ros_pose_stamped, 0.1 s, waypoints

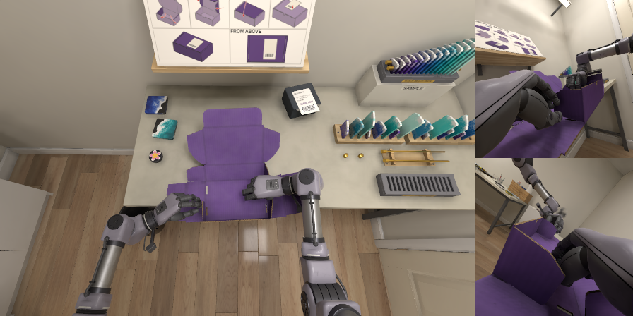R 370 -50 870, -2 47 -88, -4 88 47, 8, tips 16 38 122, 22 61 125, 5 61 125, -11 40 66, -27 38 59. L 329 141 888, 15 -79 -59, -60 41 -69, 13, tips 15 -33 124, 22 -60 125, 5 -61 126, -11 -40 66, -27 -38 60. Base. Head 0 69. Camera 216 0 1661, 36 0 -93, 0 -100 0
right_pose: {position: {x: 0.3704, y: -0.0499, z: 0.8697}, orientation: {x: 0.021, y: -0.970, z: -0.243, w: 0.006}}
right_gripper: {position: 0.0083}
right_thumb: {thumb_x: 0.0165, thumb_y: 0.0376, thumb_z: 0.1225}
right_index: {index_x: 0.0217, index_y: 0.0609, index_z: 0.1252}
right_middle: {middle_x: 0.0050, middle_y: 0.0609, middle_z: 0.1252}
right_ring: {ring_x: -0.0113, ring_y: 0.0401, ring_z: 0.0661}
right_little: {little_x: -0.0271, little_y: 0.0377, little_z: 0.0593}
left_pose: {position: {x: 0.3292, y: 0.1408, z: 0.8877}, orientation: {x: 0.318, y: -0.835, z: 0.443, w: 0.080}}
left_gripper: {position: 0.0125}
left_thumb: {thumb_x: 0.0146, thumb_y: -0.0330, thumb_z: 0.1241}
left_index: {index_x: 0.0216, index_y: -0.0599, index_z: 0.1249}
left_middle: {middle_x: 0.0050, middle_y: -0.0610, middle_z: 0.1259}
left_ring: {ring_x: -0.0113, ring_y: -0.0399, ring_z: 0.0661}
left_little: {little_x: -0.0270, little_y: -0.0376, little_z: 0.0595}
base: {forward: 0.0000, left: 0.0000, turn_left: 0.000}
head: {pan: -0.001, tilt: 1.201}

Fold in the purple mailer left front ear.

right_pose: {position: {x: 0.3679, y: -0.0505, z: 0.8591}, orientation: {x: 0.017, y: -0.970, z: -0.244, w: 0.005}}
right_gripper: {position: 0.0466}
right_thumb: {thumb_x: 0.0086, thumb_y: -0.0005, thumb_z: 0.1247}
right_index: {index_x: 0.0216, index_y: 0.0611, index_z: 0.1252}
right_middle: {middle_x: 0.0050, middle_y: 0.0610, middle_z: 0.1248}
right_ring: {ring_x: -0.0113, ring_y: 0.0399, ring_z: 0.0654}
right_little: {little_x: -0.0271, little_y: 0.0379, little_z: 0.0601}
left_pose: {position: {x: 0.3318, y: 0.1007, z: 0.8807}, orientation: {x: 0.304, y: -0.853, z: 0.422, w: 0.045}}
left_gripper: {position: 0.0132}
left_thumb: {thumb_x: 0.0148, thumb_y: -0.0312, thumb_z: 0.1246}
left_index: {index_x: 0.0216, index_y: -0.0609, index_z: 0.1248}
left_middle: {middle_x: 0.0050, middle_y: -0.0606, middle_z: 0.1250}
left_ring: {ring_x: -0.0113, ring_y: -0.0399, ring_z: 0.0664}
left_little: {little_x: -0.0270, little_y: -0.0376, little_z: 0.0588}
base: {forward: 0.0003, left: -0.0004, turn_left: 0.001}
head: {pan: 0.005, tilt: 1.200}
